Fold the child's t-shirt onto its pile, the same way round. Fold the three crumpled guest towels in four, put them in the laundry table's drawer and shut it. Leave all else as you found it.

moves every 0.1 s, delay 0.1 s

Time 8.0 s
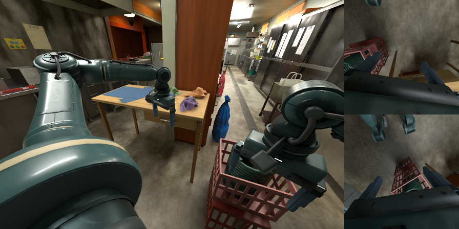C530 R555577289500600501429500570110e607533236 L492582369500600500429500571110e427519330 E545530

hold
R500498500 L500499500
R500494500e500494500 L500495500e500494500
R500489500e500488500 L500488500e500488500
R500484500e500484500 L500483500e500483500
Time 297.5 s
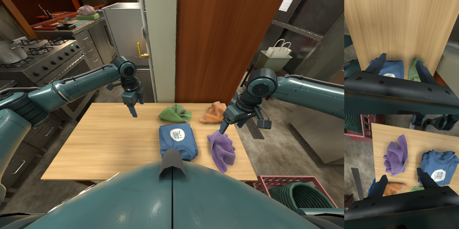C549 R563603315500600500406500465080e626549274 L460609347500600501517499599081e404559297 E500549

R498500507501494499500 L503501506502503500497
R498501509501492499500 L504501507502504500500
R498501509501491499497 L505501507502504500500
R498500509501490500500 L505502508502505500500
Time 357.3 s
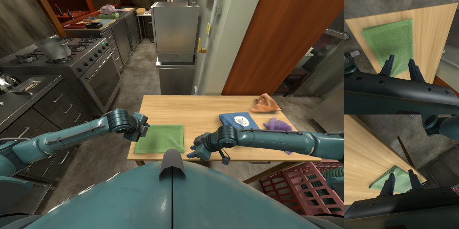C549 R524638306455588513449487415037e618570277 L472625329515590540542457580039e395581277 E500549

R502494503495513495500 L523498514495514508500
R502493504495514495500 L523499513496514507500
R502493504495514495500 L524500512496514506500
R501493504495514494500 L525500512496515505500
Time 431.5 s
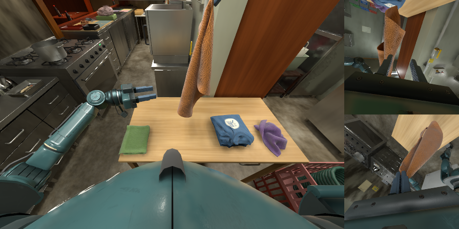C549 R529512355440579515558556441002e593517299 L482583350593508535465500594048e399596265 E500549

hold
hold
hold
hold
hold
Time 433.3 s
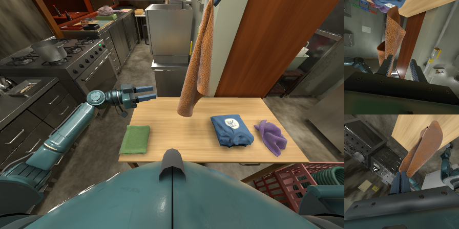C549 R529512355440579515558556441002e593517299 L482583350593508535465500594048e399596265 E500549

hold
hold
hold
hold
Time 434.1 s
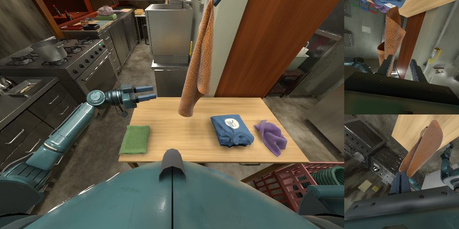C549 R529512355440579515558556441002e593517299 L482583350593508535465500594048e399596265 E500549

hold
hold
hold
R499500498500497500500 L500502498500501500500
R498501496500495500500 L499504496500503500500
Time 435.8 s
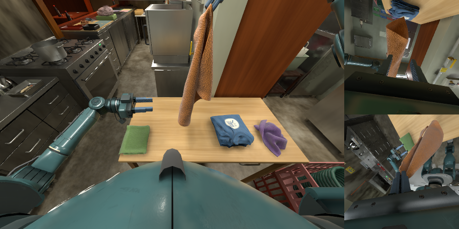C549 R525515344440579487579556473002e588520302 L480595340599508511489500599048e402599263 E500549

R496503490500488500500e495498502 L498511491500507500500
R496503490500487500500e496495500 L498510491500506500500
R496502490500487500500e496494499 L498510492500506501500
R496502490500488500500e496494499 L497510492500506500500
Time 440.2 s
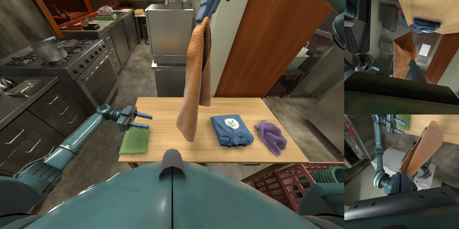C549 R519519331457579456580555522002e581512301 L477610328598508480520500598045e405600266 E500549

hold
hold
hold
hold
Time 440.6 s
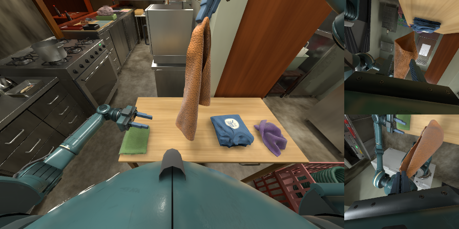C549 R519519331457579456580555522002e581512301 L477610328598508480520500598045e405600266 E500549

hold
hold
L501500500497501500500
L503499501493502499500
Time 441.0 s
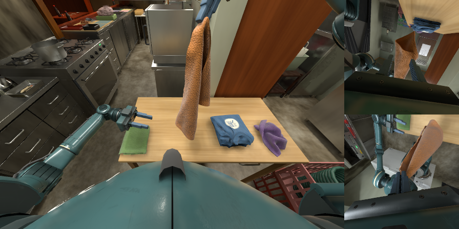C549 R519519331457579456580555522002e581512301 L477610328598508480520502598045e405600266 E500549

L505499502491503498500
L505499501490504498500
L505499501490504499500
L505499502489504499500
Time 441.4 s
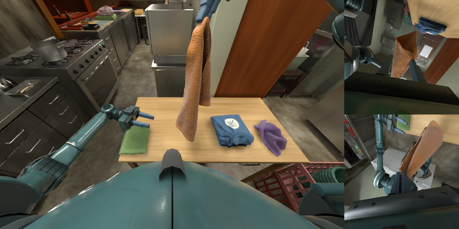C549 R519519331457579456580555522002e581512301 L479609329596502474526516595045e409600270 E500549

L506499502487504498500
L506499502487504498500
L506499502487504498500
L507498502486504498500
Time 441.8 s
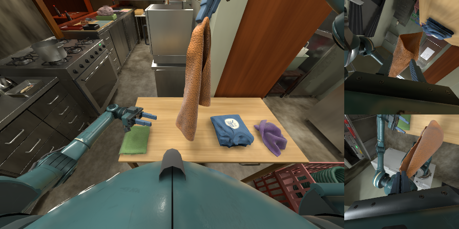C549 R519519331457579456580555522002e581512301 L481609329595493468532533589045e414600275 E500549

L507499502485505498500e511498511
L508499503484505498500e512497512
L507498503484505498500
L507498503484505498497
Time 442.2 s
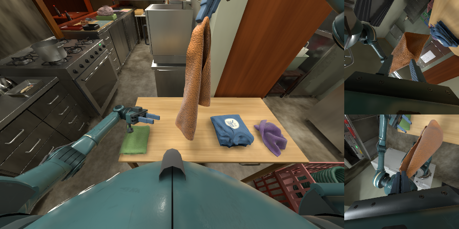C549 R519519331457579456580555522002e581512301 L485608331591482464540552575045e420599279 E500549

L508499502484505498497
L508499502484505498500
L508498503484505497500
L508498503484505497500
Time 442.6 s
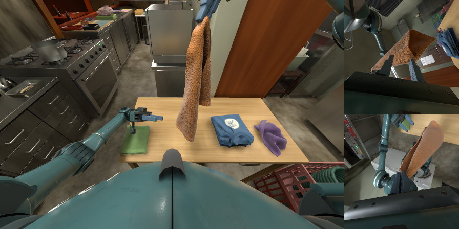C549 R519519331457579456580555522002e581512301 L488607332588469463548567557042e427599283 E500549

L508499502484505498500
L507499502484506498500
L507498503484505498500
L508498503485505498500
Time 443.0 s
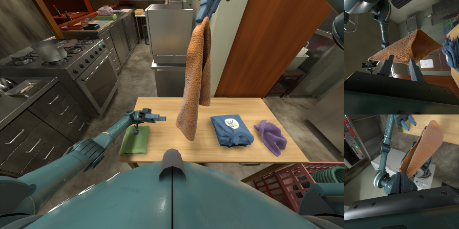C549 R519519331457579456580555522002e581512301 L491607333583457465554577535042e434598285 E500549

L507499502485505497500
L507499502486504498500
L507499503486504498500
L506499502486504498500
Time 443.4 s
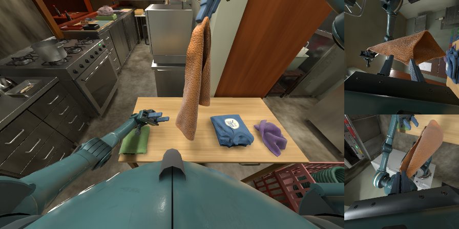C549 R519519331457579456580555522002e581512301 L495606334579446470559580513042e440598286 E500549

L506498502488504498500
L506499502488504498500e511504497
L505499502489503498500e509505496
L504500501490503499500e506504496
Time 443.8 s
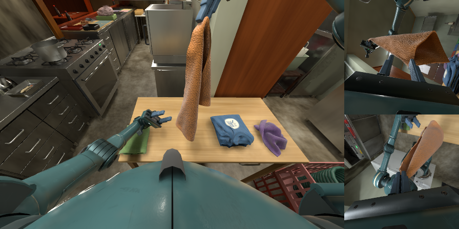C549 R519519331457579456580555522002e581512301 L497606335576439477562579494042e444600285 E500549

L504499501491503499500e505503497
L504499501493503499500e504503496
L502499501496501499500e503502498
hold
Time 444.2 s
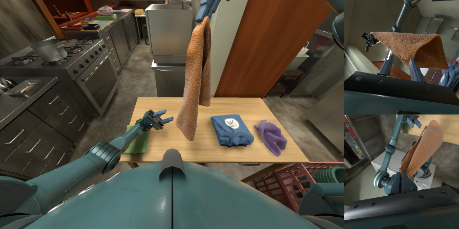C549 R519519331457579456580555522002e581512301 L499605335574435480563576484042e446601283 E500549

L500500500500500500500
hold
hold
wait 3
L502503499
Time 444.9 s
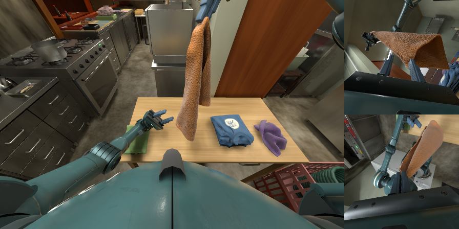C549 R519519331457579456580555522002e581512301 L499606335574435480563576484042e446601284 E500549

L504505499500500500503
L505506499
L506506498
L507505498500500501500
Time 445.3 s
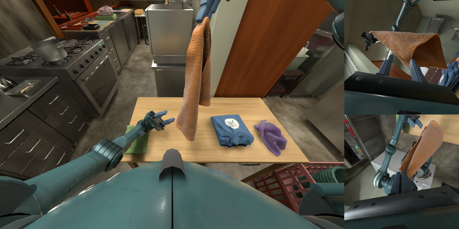C549 R519519331457579456580555522002e581512301 L500608335574435481563576484045e450598286 E500549

L508504498
L510502497
L511500497
L511500497
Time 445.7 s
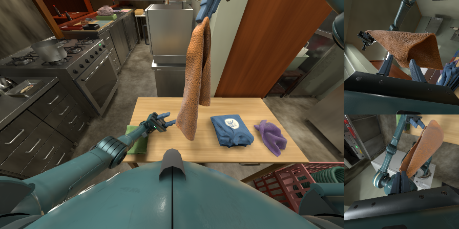C549 R519519331457579456580555522002e581512301 L504609334574436480562577484045e452598286 E500549

L511500497
L511500497
L510500497
L509499498
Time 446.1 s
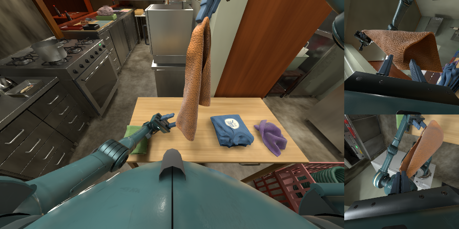C549 R519519331457579456580555522002e581512301 L509609332574436480562577484045e454600284 E500549

L507498499
L506497499
L504496499499500500494
L501496500
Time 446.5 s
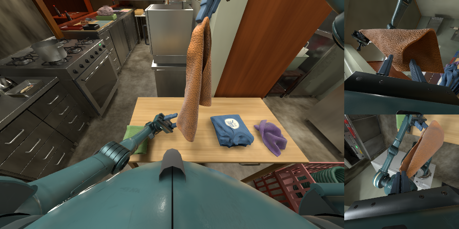C549 R519519331457579456580555522002e581512301 L512608332574436481562577484045e454601282 E500549

L499497500500500500491
L498498500
L498498501500500500491
L498497501
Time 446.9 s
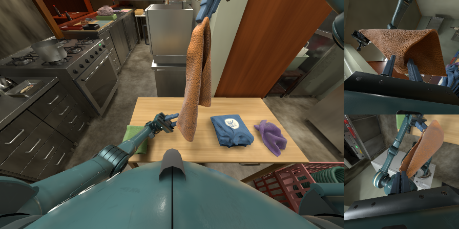C549 R519519331457579456580555522002e581512301 L512607332574436481562577484030e453602281 E500549

L498497500500500500493
L498498500
L498498501500500500493
L498498501
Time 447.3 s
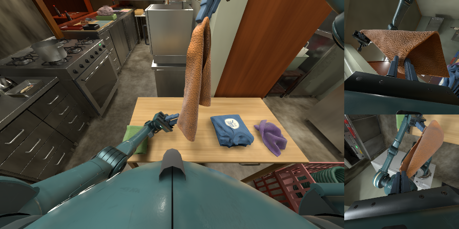C549 R519519331457579456580555522002e581512301 L511606332574436481562577484014e451603280 E500549

L498498500500500500495
L498498500
L498498501
L499498500
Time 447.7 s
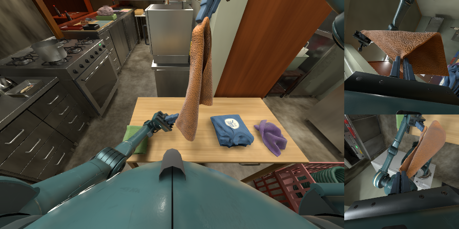C549 R519519331457579456580555522002e581512301 L510605332574436481562577483010e450604280 E500549

L500499500500500500497
L500500500
L500500500500500500497
hold
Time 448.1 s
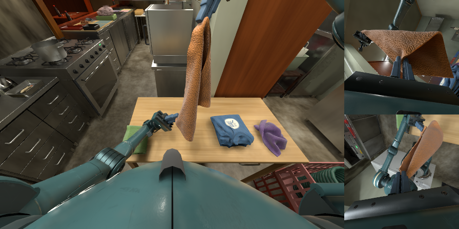C549 R519519331457579456580555522002e581512301 L510604332574436481562577483004e450604280 E500549

hold
hold
L500500500500500500497
hold
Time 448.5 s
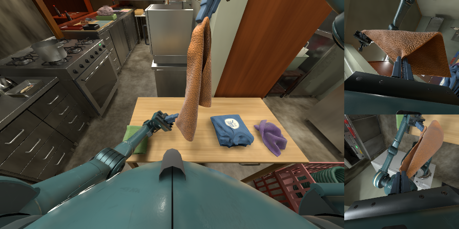C549 R519519331457579456580555522002e581512301 L510604332574436481562577483004e450604280 E500549

hold
hold
hold
hold
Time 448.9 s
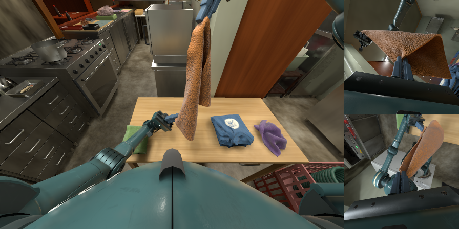C549 R519519331457579456580555522002e581512301 L510604332574436481562577483004e450604280 E500549

hold
hold
hold
hold
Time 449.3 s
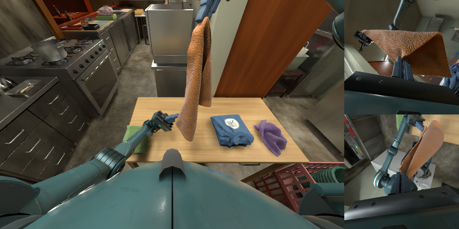C549 R519519331457579456580555522002e581512301 L510604332574436481562577483004e450604280 E500549

hold
hold
hold
hold
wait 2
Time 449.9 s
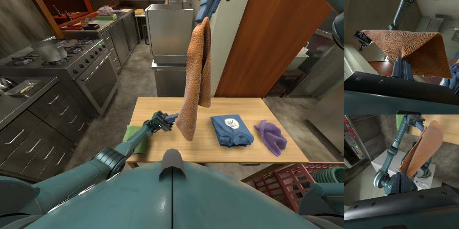C549 R519519331457579456580555522002e581512301 L510604332574436481562577483004e450604280 E500549

hold
hold
hold
hold
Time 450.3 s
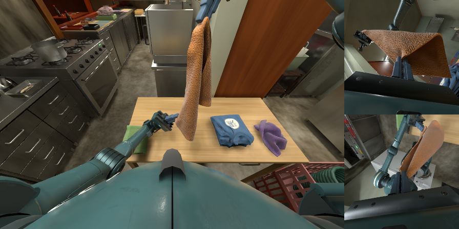C549 R519519331457579456580555522002e581512301 L510604332574436481562577483004e450604280 E500549

hold
R501501500501499500500 L497498500503498501500
R501502500503499500500 L494496500505496503500
R502503500504499500500 L492496500506495505500
R502503499504499500500 L492496500507495505500
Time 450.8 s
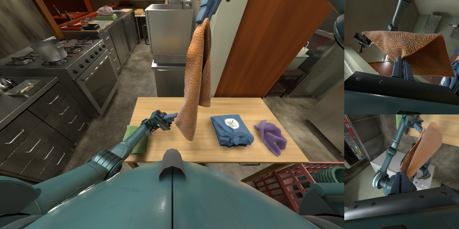C549 R520520331458581459580555525002e582512301 L508603332578441481559580491004e446606277 E500549

R503504500504500500500 L492495500508494505500
R503504501505500500500 L491495500508494506500e479504493
R502504501505499500500 L490495500508494506500e478502494
R502504501505499500500 L490494500509494506500e480502493
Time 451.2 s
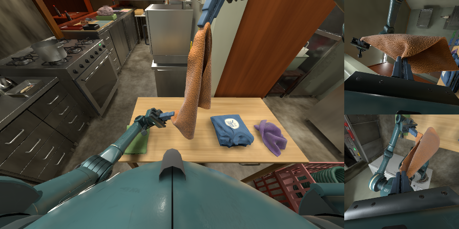C549 R521522331458583464580553529002e586512300 L504601333585450481552585506004e437608274 E500549

R503506500505499500500 L490494500510493506500
R504506500506499500500 L489494501510493507500
R504506501506499501500 L488494501510493508500
R504507501506499501500 L488493501510492507500
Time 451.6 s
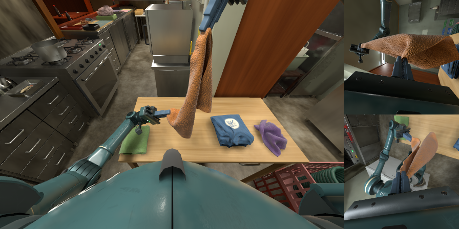C549 R522524331458586471579551534002e590514299 L499598333591462484541588523004e428608270 E500549

R504508502506499500500 L488493501511492507500
R504508502506499500500 L488493500511492508500
R504508502507499500500 L488492501511492508500
R505509501507499500500e512501494 L488493501512492508500
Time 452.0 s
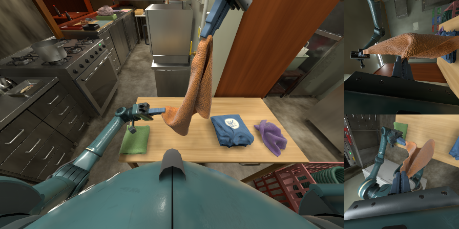C549 R524528332458588479579547540002e594515298 L494594333597476490526587542004e420607266 E500549

R505509502507499500500 L487493501512491509500
R505509502507499500500 L487492501512491509500
R505510502507499500500 L488492501512491508500
R505511502507498500500 L488492502512491508500
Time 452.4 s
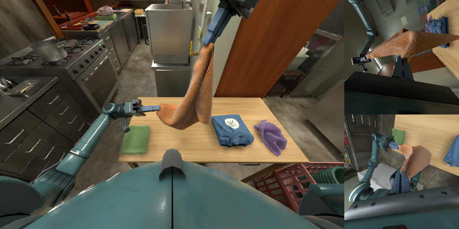C549 R526532333458590488578543545002e599517295 L488591333600490501507579560003e412606262 E500549

R505511503507498500500 L487492502512492509500
R505511503507499500500 L487492502512494510500
R505511502507499500500 L488492502512497512500e480486502
R506512502507499499500 L488492502511500513500
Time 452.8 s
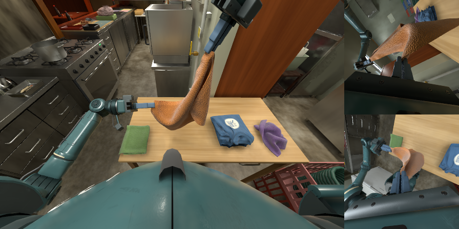C549 R528537334458591497577538551002e604520293 L483587334599505509490567574003e404602260 E500549

R506512503506500498500 L487493503511502514500
R506512504505500497500 L488492503511502514500
R506513504505500495500 L488492503511502514500
R506513504506501495500e505499496 L488492504511502514500
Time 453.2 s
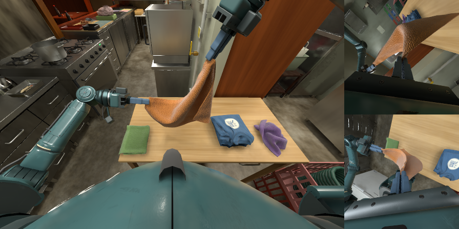C549 R531543336462592505579529554002e607522292 L477584335596525509479550584003e397594264 E500549

R506514505506501496500e505500496 L488493505510502514500
R506514505505500496500e504502497 L489493505510502514500
R506514505505500495500 L490493505511502513500
R506514506505501495500 L489492505511501513500
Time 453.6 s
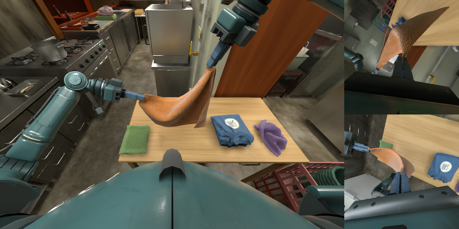C549 R533549338468594513581520555002e609522290 L472580338589543512473531591003e393587269 E500549

R506515505505501496500 L489493505510501513500
R506515506505500496500 L490493505509502513500
R506515506504500496500 L491493506509502512500
R506514506504500496500 L491493506509501512500
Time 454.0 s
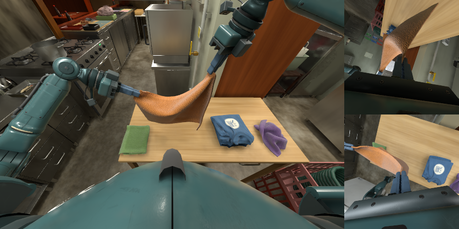C549 R536555341474595520582511556002e610524290 L468577340580558517471512595003e391580273 E500549

R505514506505500496500 L491494505509501511500
R506514506505501496500 L491494505509502511500
R505514505504501497500 L492494505508502510500
R505513505504500497500 L493494506508501510500
